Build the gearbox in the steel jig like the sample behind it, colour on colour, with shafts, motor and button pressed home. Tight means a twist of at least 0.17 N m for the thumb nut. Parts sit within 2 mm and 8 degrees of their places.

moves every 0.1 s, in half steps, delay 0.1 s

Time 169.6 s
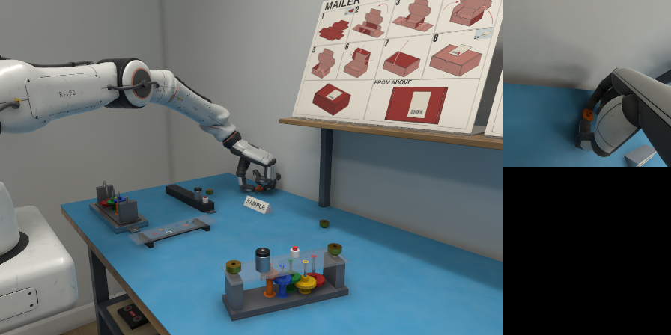C514 R504594547503600501600497507011t524543655i525588657m509562605r486557593l470556585e433503445

Rt500500499i500498498m500500499l500500499
Rt501504498i501496497m500500496r500501496l500500496
Rt501507497i501494497m500500495r500500496l501500496
Rm500500495r500500496l501501496
R499488496t501507498i501493498m500500495r500500496l501501496
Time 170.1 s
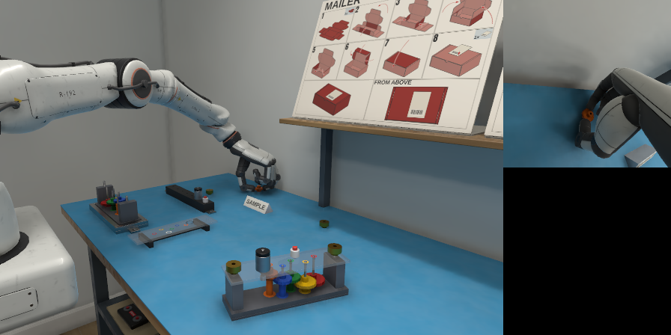C514 R504594547503600501600497507009t524544653i525586655m509562601r486557590l470556581e433503445

R496470493t501505499i501494499m500500496r500501496
R483456486500498500500t500503500i500497500m500500496r500501496l501501497
R466454475500496500500m500500496r500501496l500501497
R452456464500494500500i501497498m500501496l500501497
R436458452500494500500t501504499i501496498m500501497r500501497l500501497
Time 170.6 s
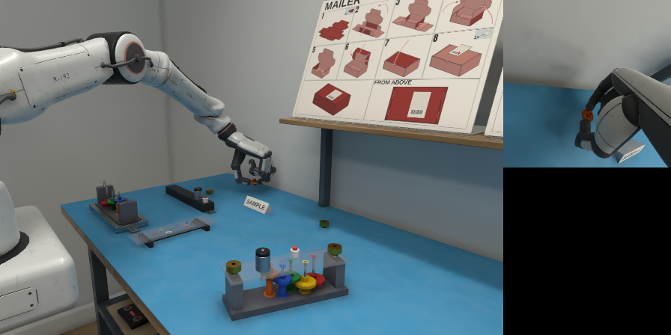C514 R499586543503600501600497509009t524543654i525586657m509562593r486558583l470558576e431490443

R423460443498494501500t501505498i501495497m500501497
R415466437498494501500t501506498i501494498m500501498r499502498l500501498
R415470435498494501500t501507497i501494497m500501498
R414474433498494501500r499502498
R412474434496494501500t500508497i501493497
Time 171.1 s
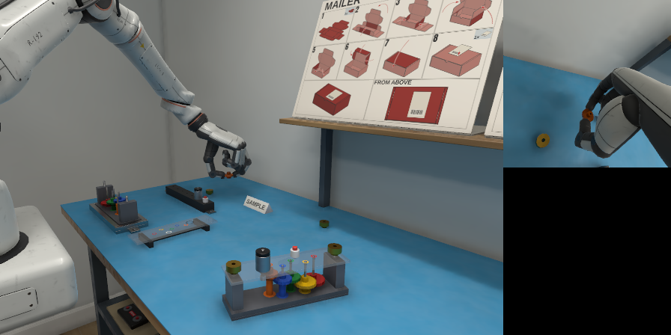C514 R478577528504600502599495515010t525544654i525586656m509564589r486560580l469559573e420462433

R413476436497492503500t500508498
R411478436497492503500
R411480436499494502500
R411480436498494501500
R412482434496494501500
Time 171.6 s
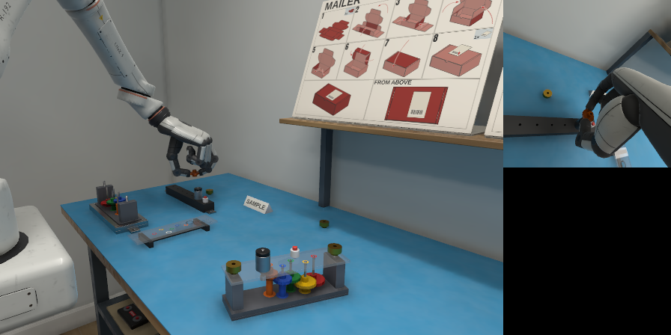C514 R454571511504600503598495521009t524544654i525586656m509564589r485561580l469559572e409445418

R413484436497494503500
R411486436497494503500
R410486434497492503500
R411488436499492502500
R411490436499494502500
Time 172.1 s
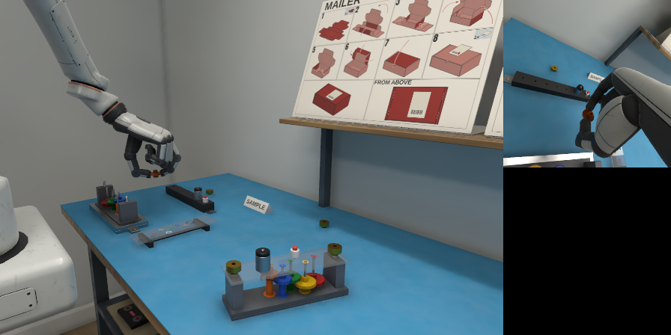C514 R430567493504600502596496527009t524544654i525586656m509564589r485561580l469559572e400435403

R413494438496494501500
R419500442496494501500
R443516460
R476530482497498503500
R495528497
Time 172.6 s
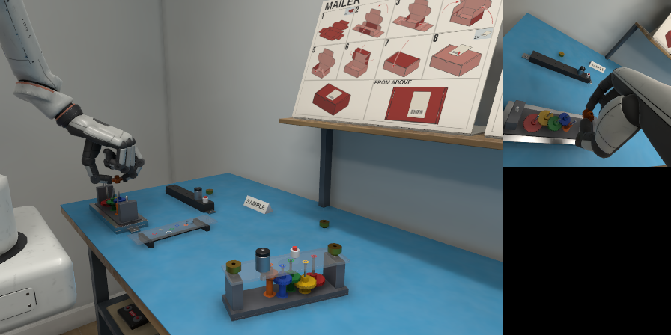C514 R411568479505600502595495532009t524544654i525586656m509564589r485561580l469559572e394430393

Rt501506498i501494498
R500498500501500502500
R501498498t501503499i500496499
Rm500500501r500500501l501500501
Rm500499502l501499502
